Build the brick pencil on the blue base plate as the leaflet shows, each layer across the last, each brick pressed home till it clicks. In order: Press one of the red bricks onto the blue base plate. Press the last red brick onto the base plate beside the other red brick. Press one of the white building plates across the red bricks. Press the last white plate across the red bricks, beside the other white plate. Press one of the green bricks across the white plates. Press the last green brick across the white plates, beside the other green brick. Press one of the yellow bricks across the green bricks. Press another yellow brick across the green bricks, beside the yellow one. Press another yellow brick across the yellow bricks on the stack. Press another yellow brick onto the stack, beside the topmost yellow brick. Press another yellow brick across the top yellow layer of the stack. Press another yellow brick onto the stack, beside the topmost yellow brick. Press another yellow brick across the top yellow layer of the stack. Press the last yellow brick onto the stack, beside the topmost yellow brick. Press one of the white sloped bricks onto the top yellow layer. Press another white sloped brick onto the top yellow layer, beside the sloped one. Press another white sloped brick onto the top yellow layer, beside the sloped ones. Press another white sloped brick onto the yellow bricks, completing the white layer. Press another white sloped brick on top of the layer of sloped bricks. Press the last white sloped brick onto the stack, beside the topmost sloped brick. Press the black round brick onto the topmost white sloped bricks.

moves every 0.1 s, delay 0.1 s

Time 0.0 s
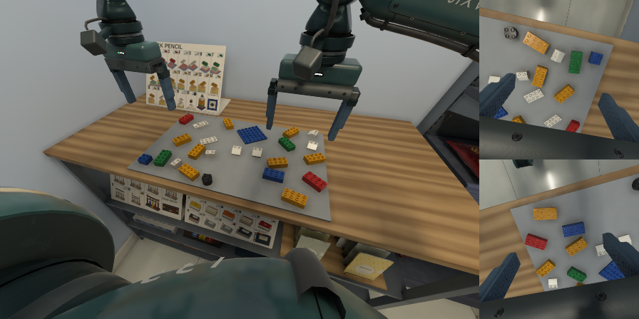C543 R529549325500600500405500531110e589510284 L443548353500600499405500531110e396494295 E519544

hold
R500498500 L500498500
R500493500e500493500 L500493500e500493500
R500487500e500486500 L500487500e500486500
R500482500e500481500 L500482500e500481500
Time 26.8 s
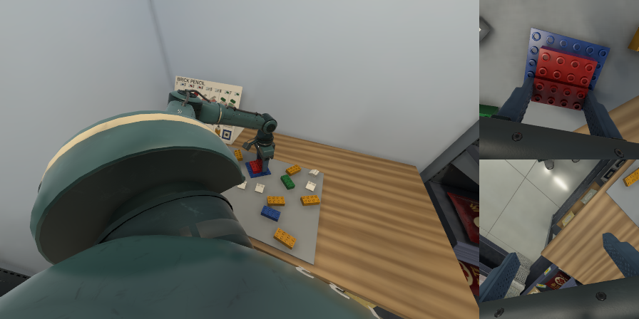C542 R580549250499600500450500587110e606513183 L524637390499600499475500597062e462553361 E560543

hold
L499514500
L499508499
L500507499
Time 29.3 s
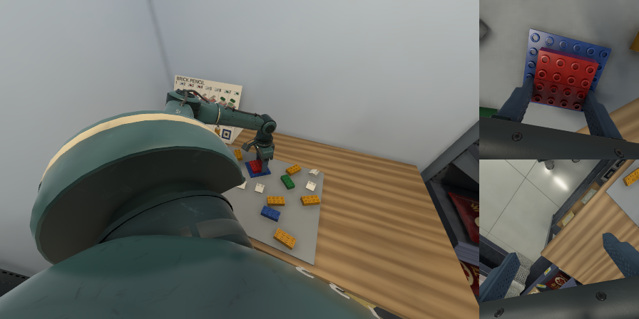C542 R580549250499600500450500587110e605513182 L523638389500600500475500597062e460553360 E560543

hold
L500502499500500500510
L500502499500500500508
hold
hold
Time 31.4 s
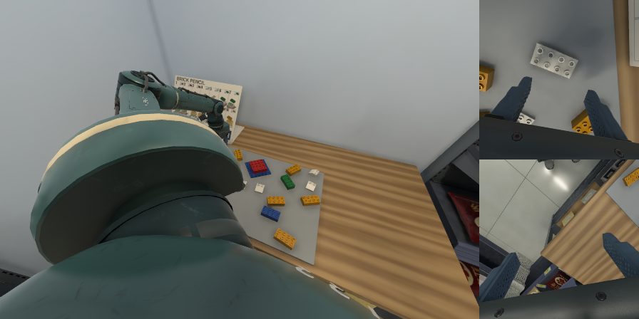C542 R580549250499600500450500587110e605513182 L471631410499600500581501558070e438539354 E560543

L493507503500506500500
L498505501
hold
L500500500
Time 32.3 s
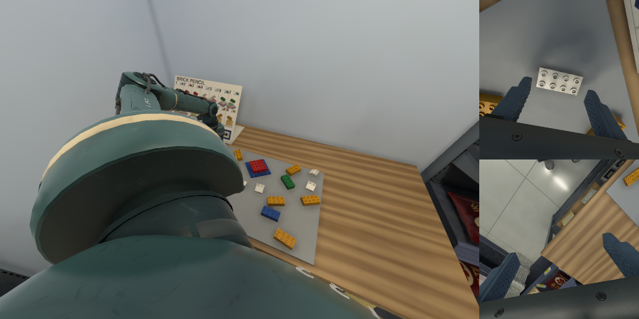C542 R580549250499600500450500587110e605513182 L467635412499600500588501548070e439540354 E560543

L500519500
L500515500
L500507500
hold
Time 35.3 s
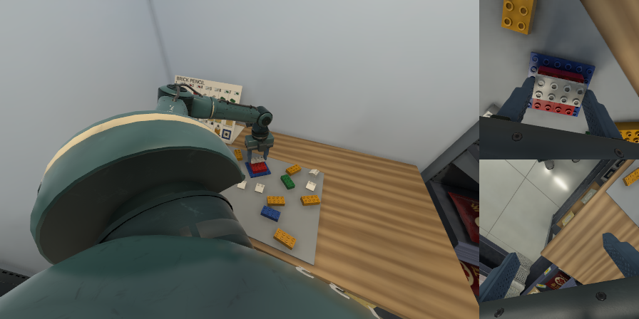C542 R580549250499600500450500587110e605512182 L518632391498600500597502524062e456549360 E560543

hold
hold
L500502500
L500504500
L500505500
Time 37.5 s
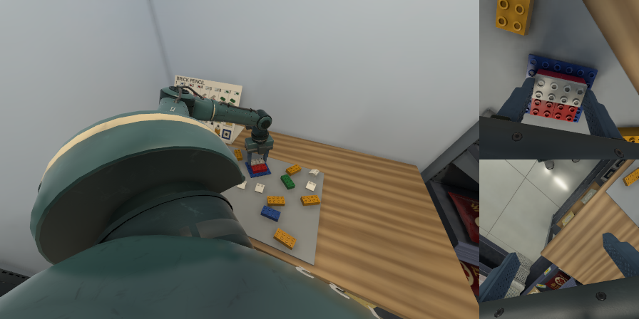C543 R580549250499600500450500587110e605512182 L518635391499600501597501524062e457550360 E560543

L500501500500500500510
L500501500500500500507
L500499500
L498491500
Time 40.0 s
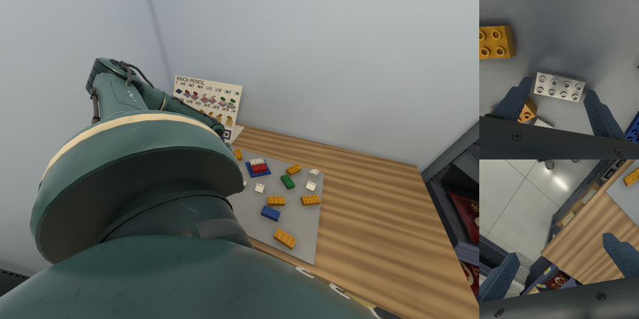C542 R580549250499600500450500587110e605512182 L475639382499600500597501526069e431533349 E560543

L500502500
hold
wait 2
L500500500500500500460
L500500500500500500460
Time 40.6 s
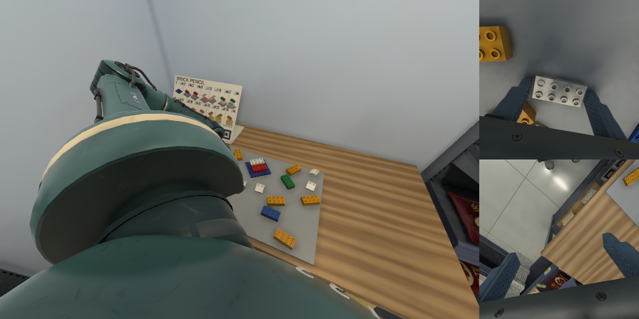C542 R580549250499600500450500587110e605512182 L475641382499600500597501526069e432534350 E560543

L500500500500500500460
L500500500500500500490
L500500500500500500490
L500500500500500500490
L500494500
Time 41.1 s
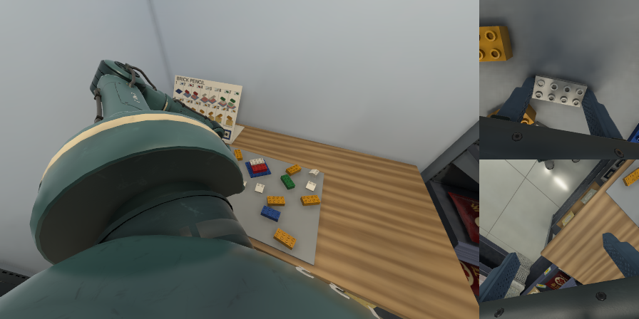C542 R580549250499600500450500587110e605512182 L475641382499600500597501526063e432534350 E560543

L501484500
L510479500
L525482500
L537486500
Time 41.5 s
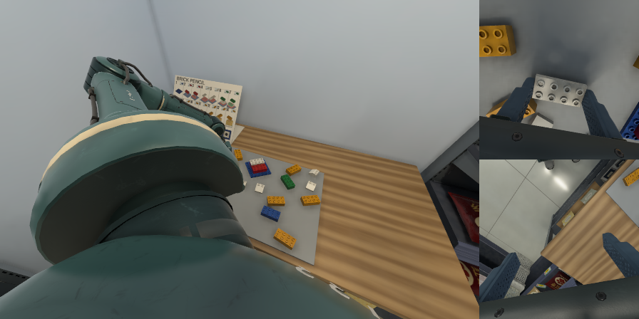C542 R580549250499600500450500587110e605512182 L477635382499600500597501526062e430532348 E560543

L543489500500501500500
L545492500
L546493500
L546496501
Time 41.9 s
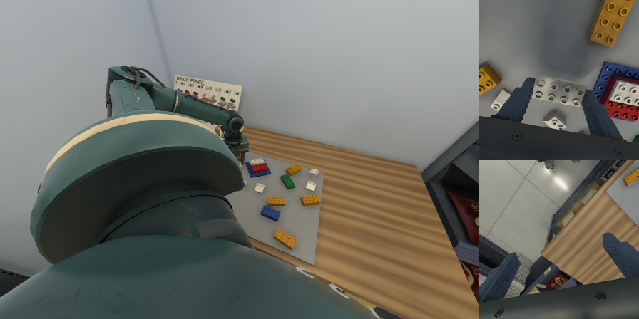C542 R580549250499600500450500587110e605512182 L495630382499600500597501525062e437538353 E560543

L547498501
L541501500e531517511
L533504501500501500500e527513508
L520507501e519508505
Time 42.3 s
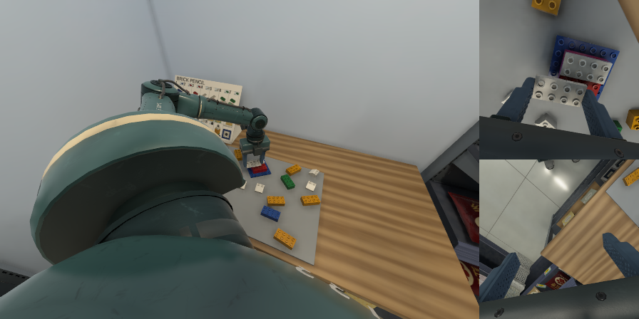C543 R580549250499600500450500587110e605512182 L515629382499600500597501525062e449547358 E560543

L508508501
L502505502
L500503501
hold
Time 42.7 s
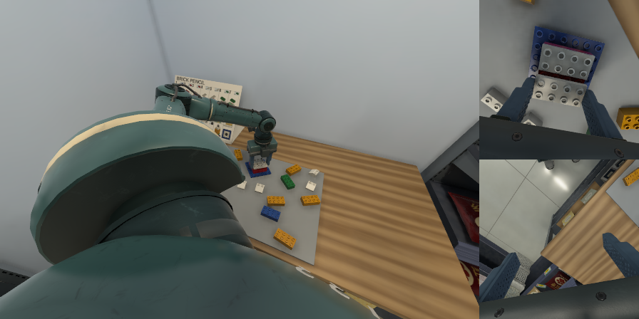C542 R580549250499600500450500587110e605512182 L521632383499600500597501524062e455549359 E560543

hold
hold
L499502501
L499503502
L500503502
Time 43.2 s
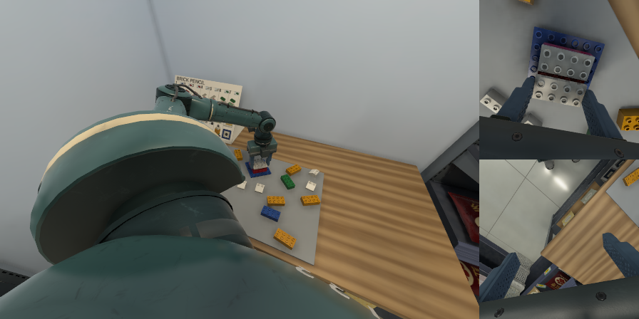C542 R580549250499600500450500587110e605512182 L520632383499600500597501524062e455549359 E560543

L500502501
L500502500
L500503500
L501506500
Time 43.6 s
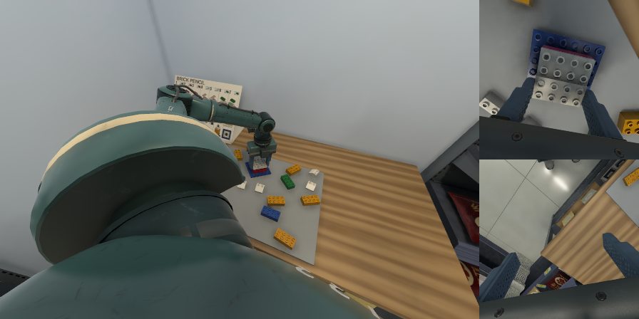C542 R580549250499600500450500587110e605512182 L520633384499600500597501524062e455550359 E560543

L500510500
L500514500
L500517500
L500516500
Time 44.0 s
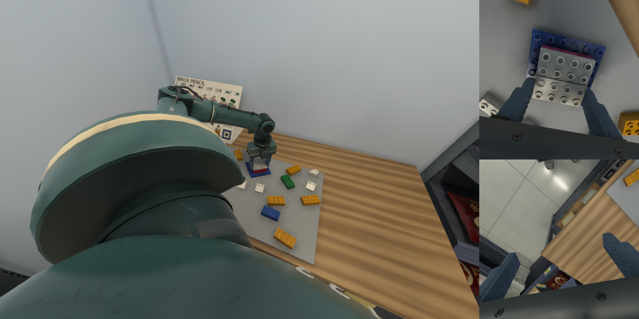C542 R580549250499600500450500587110e605513183 L521635385499600501597501524062e456550360 E560543

L500514500
L500509500
L500503500
L500502500
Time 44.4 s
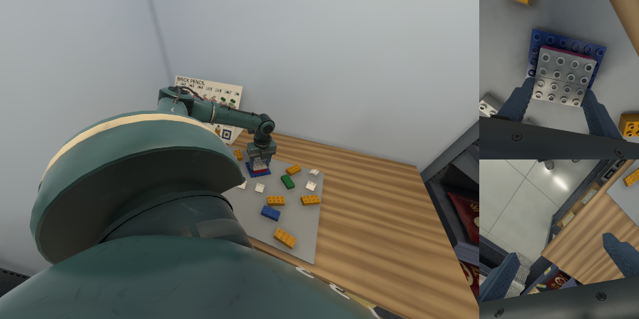C542 R580549250499600500450500587110e605513182 L521635384499600501597501524062e456550360 E560543

L500501500
hold
hold
hold
L500501500500500501510
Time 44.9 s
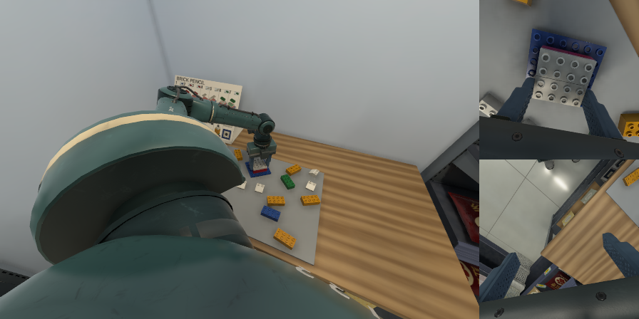C542 R580549250499600500450500587110e605512182 L520635384499600500597501524062e456550360 E560543

L500501500500500501507
hold
hold
L500498500
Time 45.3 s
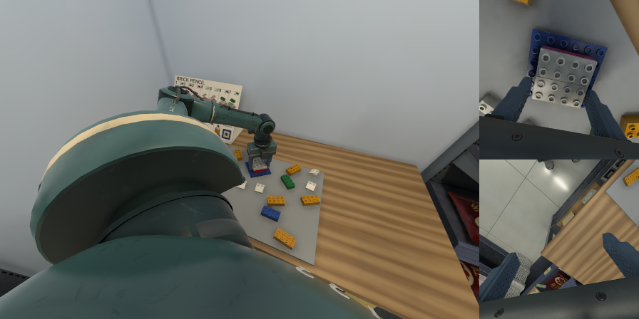C542 R580549250499600500450500587110e605512182 L520635384498600501597502524069e456550360 E560543

L498489499500499500500
L494481498500497499500
L479485494500493500500
L463494489500487500500
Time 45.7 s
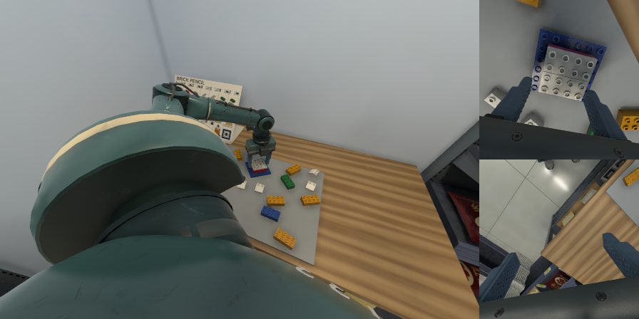C542 R580549250499600500450500587110e605512182 L518629383499600501596501528069e453548359 E560543

L454500487500484500500
L452502487499483500500
L452502486499483500500
L451501486500483500500
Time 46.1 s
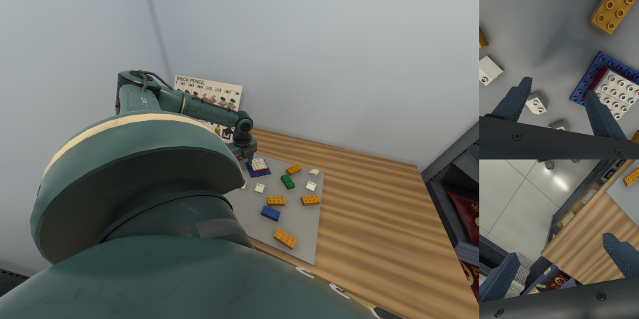C542 R580549250499600500450500587110e605512182 L498629377499600500586501550069e439540354 E560543

L451501486500483500500e470476478
L450502486500483500500
L451501486500483500500
L451501486500483500500
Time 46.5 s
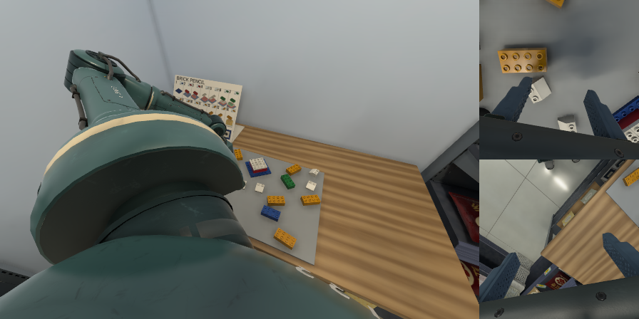C542 R580549250499600500450500587110e605512182 L473629370499600501568500573069e423525342 E560543

L451502486500483500500
L451502487500483500500e484482477
L451501487499483500500e485485477
L453501487499484500500e487487478
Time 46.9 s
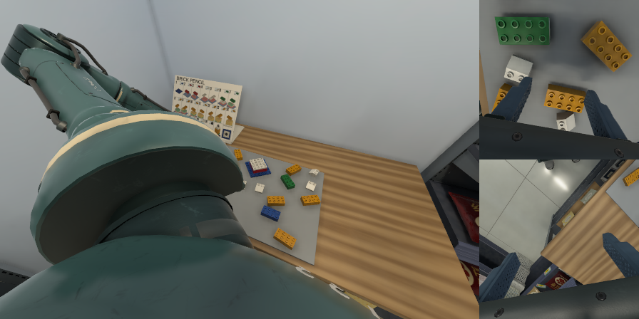C542 R580549250499600500450500587110e605512182 L451630364499600500546500589069e416517331 E560543

L460503489500486500500e491490483
L469504491500489500500
L482505495500494501500
L493506498
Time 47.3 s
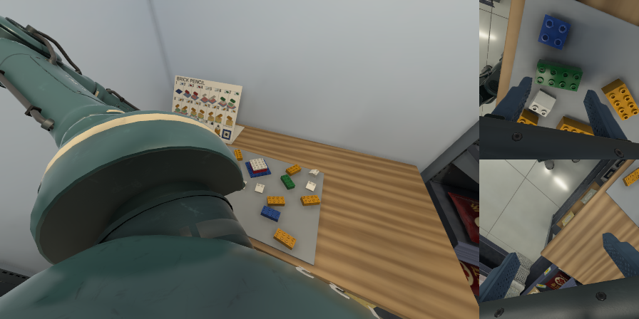C542 R580549250499600500450500587110e605512182 L438632360499600500531500595069e414514326 E560543

L498505500500499500500
hold
L500500500
hold
hold
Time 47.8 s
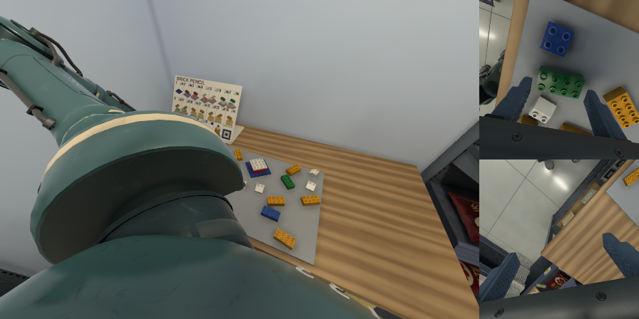C542 R580549250499600500450500587110e605513182 L437633360499600500530500595069e414515327 E560543

L500504501500501500500
L499509501500502500500
L499513501
L500515500
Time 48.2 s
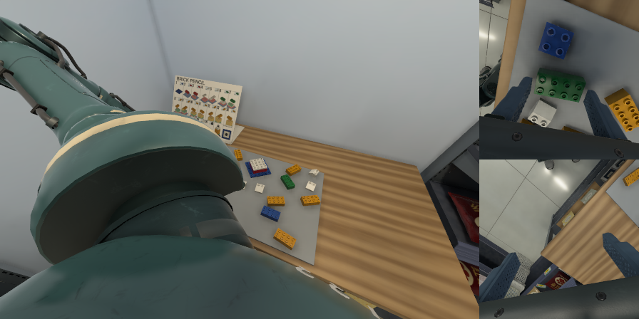C542 R580549250499600500450500587110e605513182 L436636360499600500531500595069e414516328 E560543

L500511500
L500506500
hold
hold
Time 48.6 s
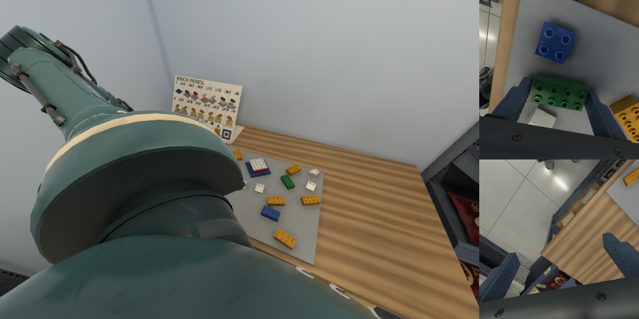C542 R580549250499600500450500587110e605513182 L437640360499600500532500595069e415519331 E560543

hold
L500500500500500500460
L500500500500500500460
L500500500500500500460
L500500500500500500490
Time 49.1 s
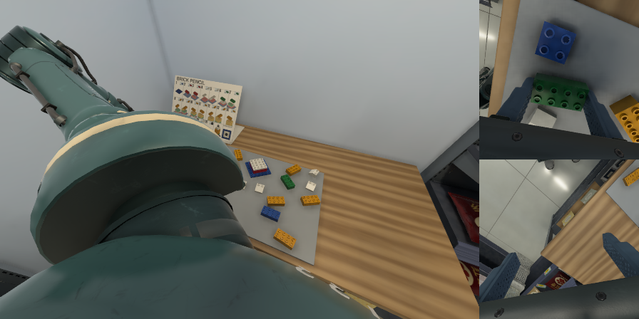C542 R580549250499600500450500587110e605513182 L437640360499600500531500595063e416519331 E560543

L500494500500500500490
L501483501500500500490
L511478504500498500500
L527483508500494500500
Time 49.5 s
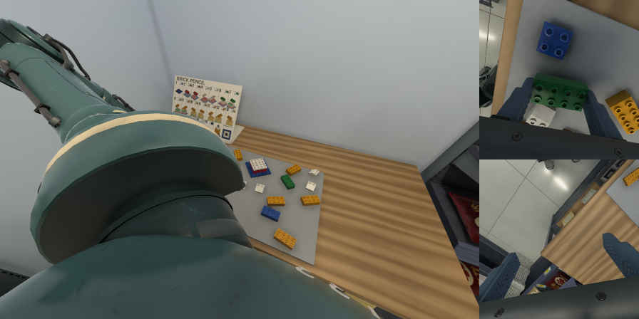C543 R580549250499600500450500587110e605513182 L437635361499600500531500595063e415517329 E560543

L540490512499492500500e506507511
L546494515499491500500e508514516
L547495516500490500500e510516519
L547496516500490500500
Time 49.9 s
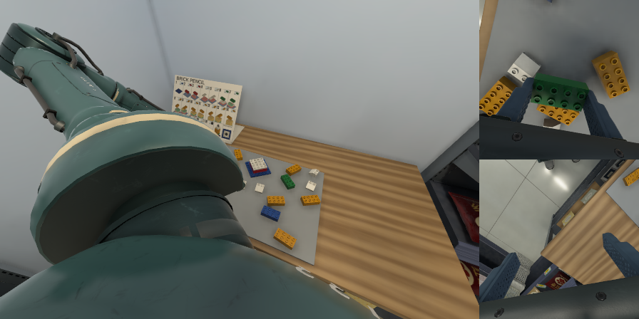C543 R580549250499600500450500587110e605512182 L458630367499600500517501599063e418520335 E560543

L547497516500491500500
L548497516501491500500
L548496516501490499500
L547496515500490499500
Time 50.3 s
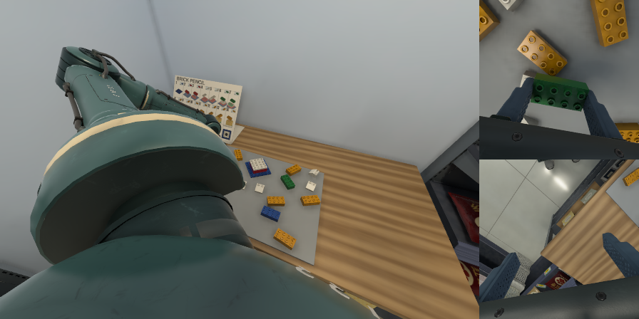C543 R580549250499600500450500587110e605512182 L476629374499600500504500600063e424527343 E560543

L547496515500491500500
L548496516500490500500
L547497516500490500500
L546497515500491500500
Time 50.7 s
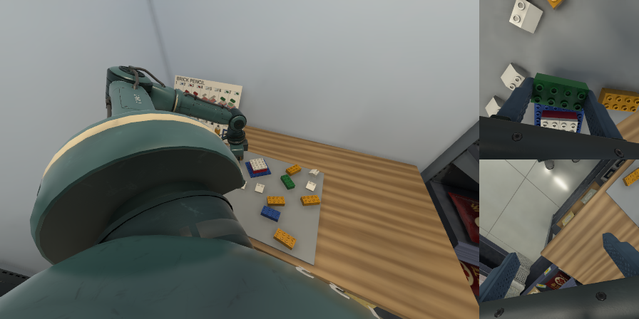C543 R580549250499600500450500587110e605512182 L500627381499600500487500599063e438539354 E560543

L543498514501492500500
L534502512501493500500
L522505507500495499500
L510507503
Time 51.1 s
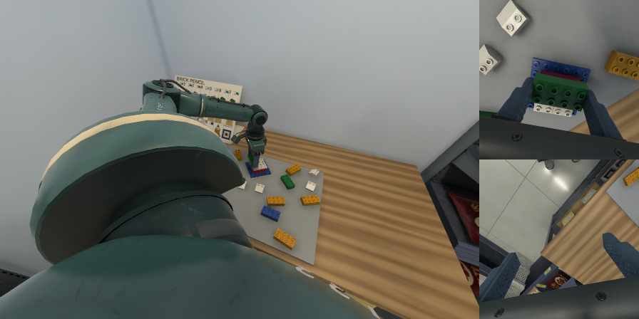C542 R580549250499600500450500587110e605512182 L514628386498600500477500597063e449546358 E560543

L502506501
hold
hold
hold
L500503500500500501500
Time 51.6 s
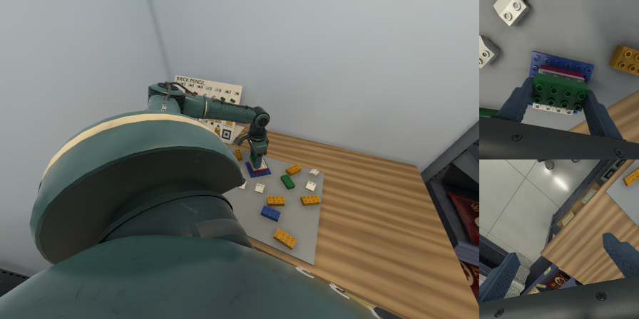C542 R580549250499600500450500587110e605512182 L516630387499600500476500597063e451548359 E560543

L500505500
L500505500
L500504500
L500506500
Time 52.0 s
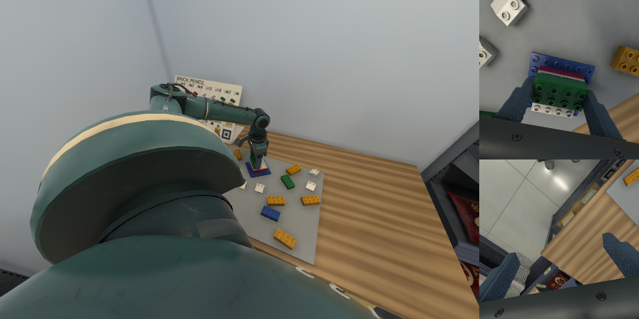C543 R580549250499600500450500587110e605512182 L516631387498600500476500597063e452548359 E560543

L499509500
L499513500
L499517500
L499515500
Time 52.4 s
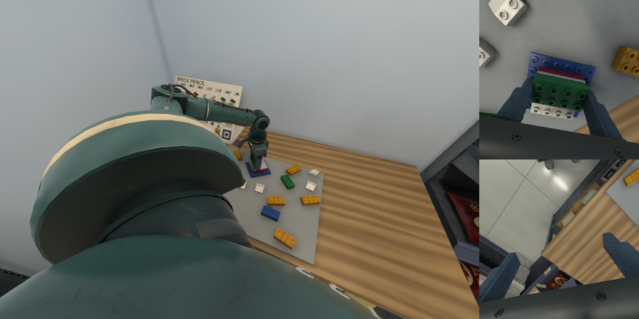C542 R580549250499600500450500587110e605513183 L516633387499600501476499597063e453549359 E560543

hold
L499508500
L499503500
L499501500
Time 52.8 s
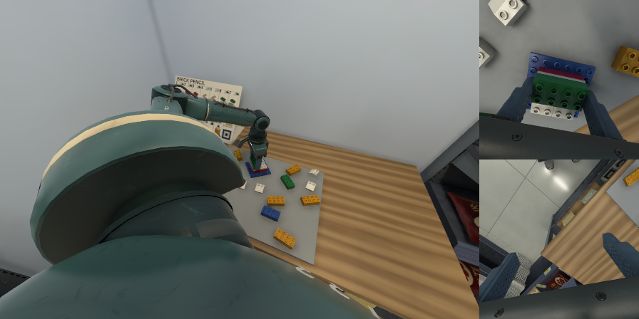C542 R580549250499600500450500587110e605513182 L516632387499600500476499597062e452549359 E560543

hold
L500501500
hold
L500501500500500500510
L500501500500500500507
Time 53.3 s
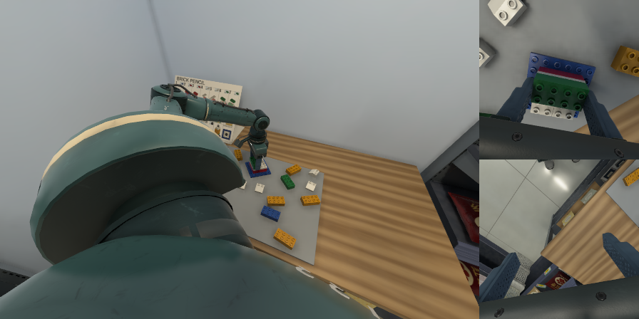C542 R580549250499600500450500587110e605512182 L516632387499600500476499597062e452549359 E560543

hold
hold
L500498499
L500488499
L503478499
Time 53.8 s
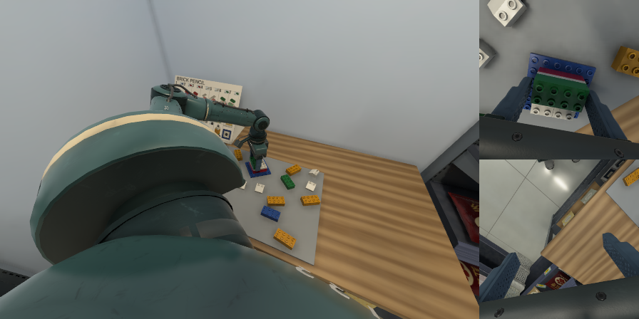C542 R580549250499600500450500587110e605512182 L515632387499600500476499597069e452549359 E560543

L516480491500499500500
L529489481499498500500e518504505
L539498476499497501500e527508506
L544505474500497500500e534511506
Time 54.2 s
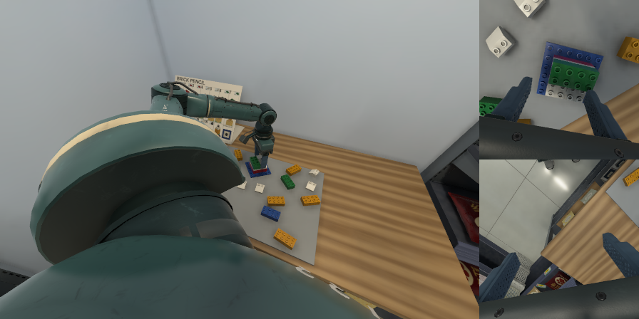C542 R580549250499600500450500587110e605512182 L522625382499600500475500597069e454548359 E560543

L543510473500498500500e534515503
L542512474500498500500e536516501
L535513478500497500500
L527512484
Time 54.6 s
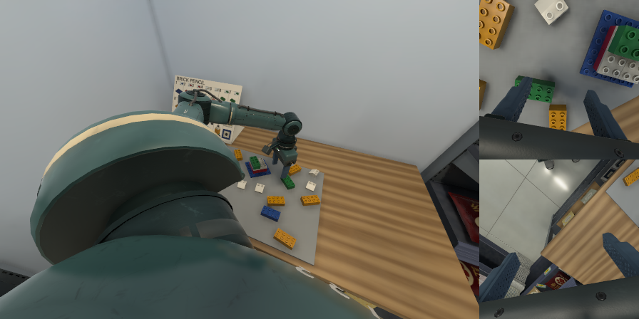C542 R580549250499600500450500587110e605512182 L541628371498600500471499596069e470554361 E560543

L516510491
L506508496
L501505499
L500502500
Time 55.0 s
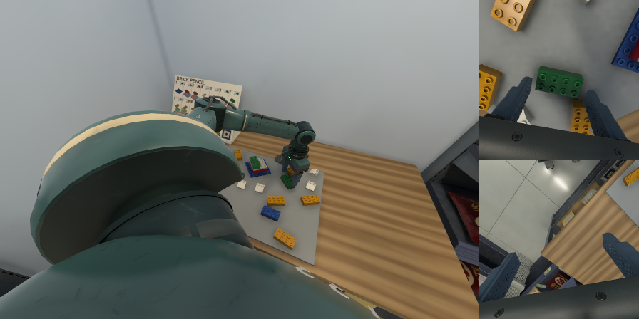C542 R580549250499600500450500587110e605512182 L549633366498600500469499595069e478558360 E560543

hold
hold
L500504500
L500508501
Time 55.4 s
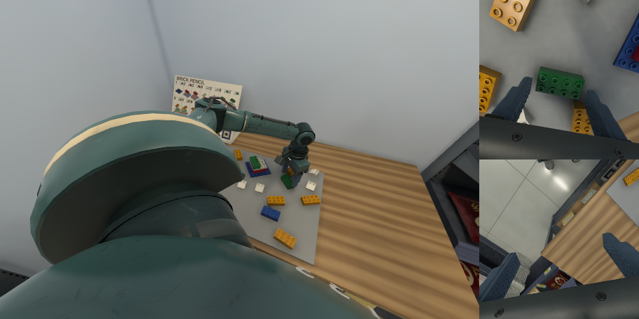C542 R580549250499600500450500587110e605512182 L549633366498600500469499595069e478558360 E560543

L500513501
L500516500
L500512499
L500505500
